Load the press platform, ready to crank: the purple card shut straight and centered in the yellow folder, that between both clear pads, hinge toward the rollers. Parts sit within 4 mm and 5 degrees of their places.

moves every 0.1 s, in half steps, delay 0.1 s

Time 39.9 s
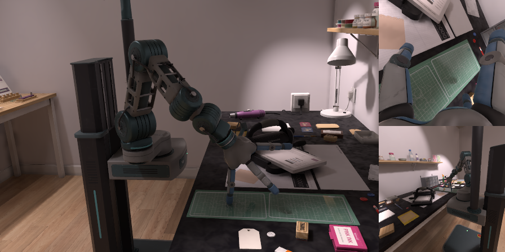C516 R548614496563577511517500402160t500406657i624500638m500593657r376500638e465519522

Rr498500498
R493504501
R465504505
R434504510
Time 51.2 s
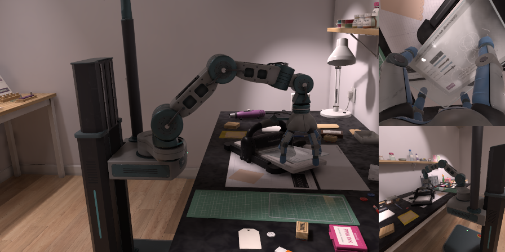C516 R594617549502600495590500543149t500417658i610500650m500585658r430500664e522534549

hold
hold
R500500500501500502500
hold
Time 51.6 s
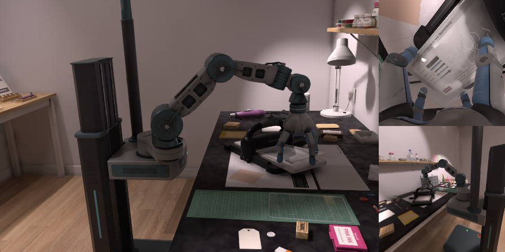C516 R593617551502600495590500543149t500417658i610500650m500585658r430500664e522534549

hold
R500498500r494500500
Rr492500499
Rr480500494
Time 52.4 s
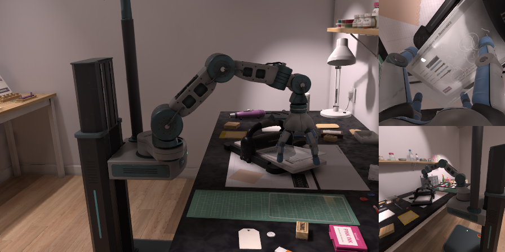C516 R593617551501600496590501543149t500417658i610500650m500585658r404500657e522534549

Rr489500494
hold
hold
R502508499504500502500t500518503m500469503r500500499
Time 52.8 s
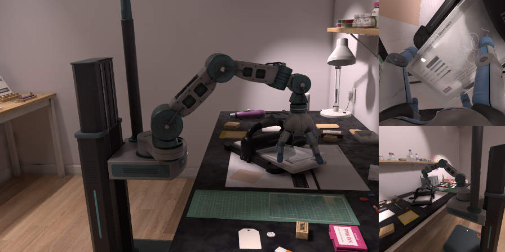C516 R593617551501600496590501543149t500417658i610500650m500585658r392500651e522534549

R502512499508500504500t500499500m500499500r503500502
R502510499t500498500m500502500r503500502
R500502500t500496500m500504500
Rm500503501r502500501
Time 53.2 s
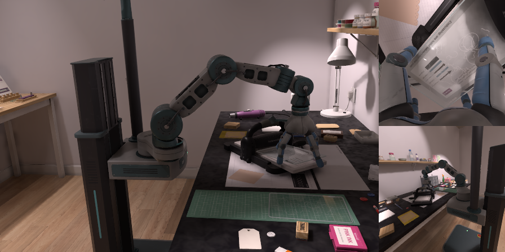C516 R593619550500600499590501543154t500414657i610500650m500587657r393500652e523535548

R500494497t500497500i502500499r498500499
R500474497t500497500i508500494m500501500r494500496
R502448496i509500493r492500494
R504432492i510500492r487500490
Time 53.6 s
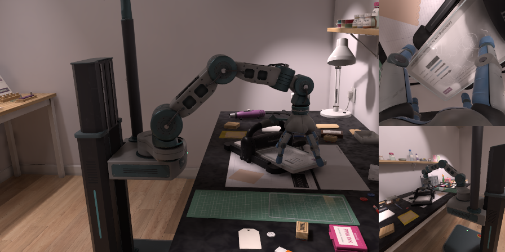C516 R593615550500600499590500543160t500410658i614500647m500590658r391500650e523534547

R507432486i506500495m500501500
R505458491i505500495r491500493
R502484496m500501500r495500495
Ri503500498r496500496
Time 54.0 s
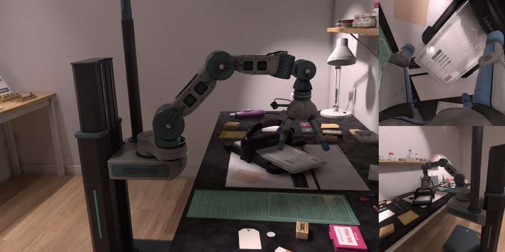C516 R594604548500600500590500543160t500409658i622500640m500591658r379500641e522532547

hold
hold
R500476500
R500452500
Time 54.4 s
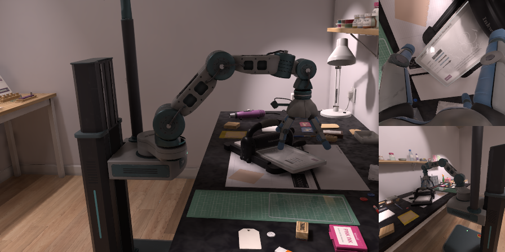C516 R594604548500600499590501543160t500409658i624500638m500591658r376500639e522531547

R500440500
R500446500
R500466500
hold
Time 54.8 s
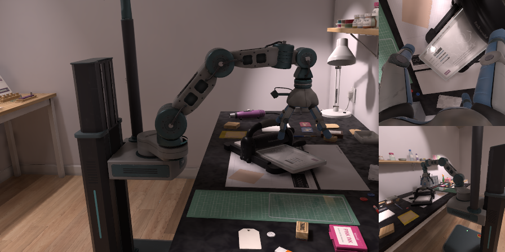C516 R594592548500600500590500543160t500409658i624500638m500591658r376500638e522529548

hold
hold
Rt500498499m500502499
Rt500490495m500510495
Rt500479489i499500501m500520489r501500500
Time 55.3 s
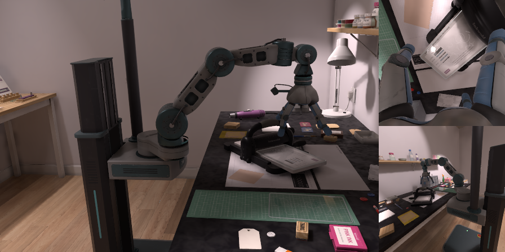C516 R594592548500600499590500543160t500408657i624500638m500592657r376500638e522529548

Rt500474485i498500501m500526484r502500501
Rt500480487m500522486
R500498500t500489492
hold
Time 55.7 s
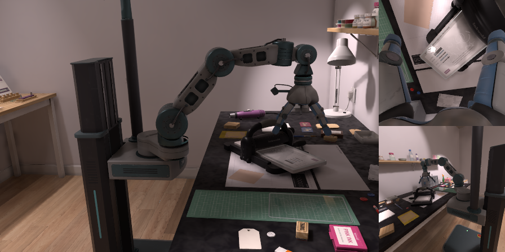C516 R594592548500600499590500543160t500382643i622500639m500616644r378500639e522529548

hold
hold
R492460519499512486500t500513508i487500508m500487508r513500508
R483422540497524474500
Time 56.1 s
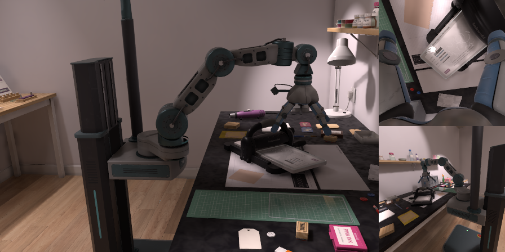C516 R594589549503600499592497540160t500381642i620500641m500620641r381500641e519527549

R465414562497530468500i488500507r511500507
R464436579500528469500t500509506i490500506m500492505r509500506
R459452588506528469500t500513508i488500508m500486509r513500508
R456460595510526468500t500512508i489500507m500487508r513500508
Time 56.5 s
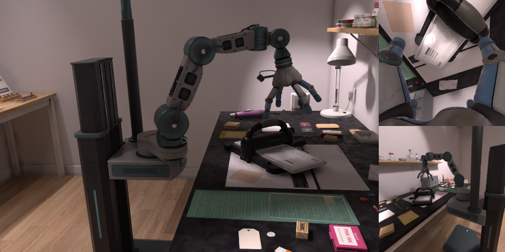C516 R587574565526596496595475520160t500397651i604500650m500605650r395500651e500517554

R456470598514526470500t500510506i490500507m500488507r511500507
R456476601518524472500t500503502i497500502m500495503r503500502
R457484602523524478500t500503501i497500502m500496502r503500502
R457490602526522484500t500503501i496500501m500497501r504500501e466500502
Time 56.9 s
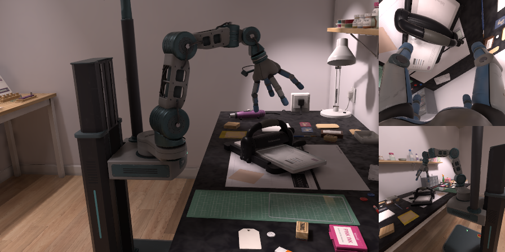C516 R578568586546589501589455497160t500405657i597500656m500595657r404500656e486514553

R460496603526522494500t500510504i485500506m500486505r516500506
R457502602527520501500t500500501i498500501m500500501r501500500
R463512603528520506500t500497499m500503499r497500499
R463518600528520508500m500506498
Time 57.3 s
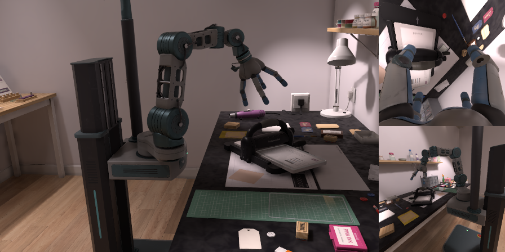C516 R571569606548587509586455477160t500410659i589500659m500589659r411500659e484514555

R463524600526522510500
R466530600526522510500
R467538599526520510500
R469542595524520514500
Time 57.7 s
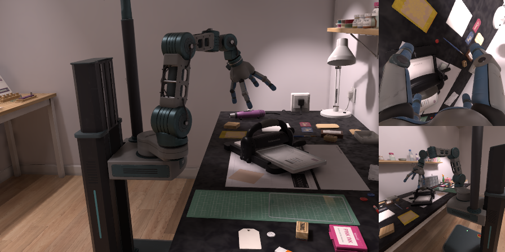C516 R562575630545587519582468452160t500406657i593500657m500594658r407500657e488515563

R472548595516522523500
R476552594508524532500e547530576
R478558593502524534500
R479562587499526534500
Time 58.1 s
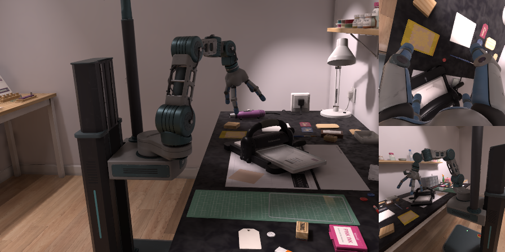C516 R556586650530594519576489436160t500406657i593500657m500594658r407500657e498521578

R480570583495526532500
R482576576493526529500
R485580567490526526500
R490582554488526523500
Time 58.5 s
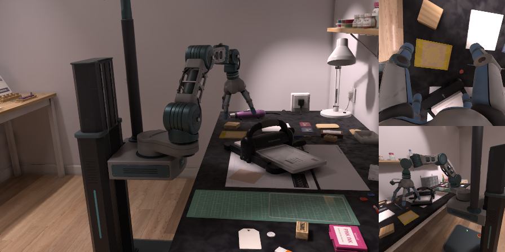C516 R552602666511599509563500423160t500406657i593500657m500594658r407500657e510531598

R494580536488522520500
R497570521490518516500
R499542508495510509500
R500516503498504504500
